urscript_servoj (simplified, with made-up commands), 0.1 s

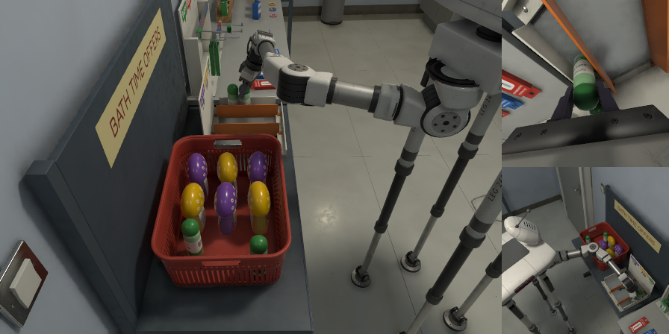R joints 30 94 98 73 101 74 117, 548 -616 105, 25 -23 -94, 68 73 0, 42. Torso joints 652. Base. Camera 908 552 839, -22 -70 -68, -95 33 -2
servoj([0.5168, 1.6450, 1.7173, 1.2799, 1.7624, 1.2840, 2.0428])
rq_move(159)
set_torso([0.652])
set_base([0.000, 0.000, 0.0000])

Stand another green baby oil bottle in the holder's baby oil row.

rq_move(133)
